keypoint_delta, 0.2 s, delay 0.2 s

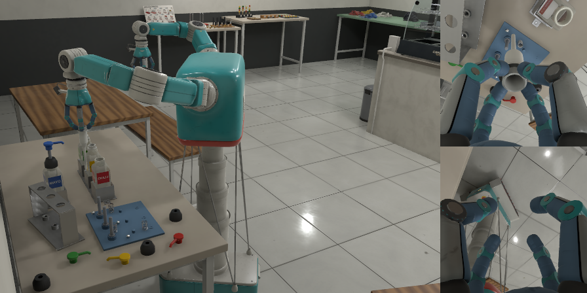R -378 528 2192, 1 100 0, 96 -1 28, 49, tips 0 -31 123, 31 0 123, 0 31 123, -31 0 123. L -439 505 1335, 1 100 -1, -30 1 95, 19, tips 0 15 123, 16 0 124, 0 -18 123, -21 0 124. Base. Camera 825, 1 39 92, 100 -2 0

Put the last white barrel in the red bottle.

R500500500504500501496500499t500500500i500500500m500499500r501500500 L517492587504500486495501515t500487493i479500488m500520490r523500488 B500500500
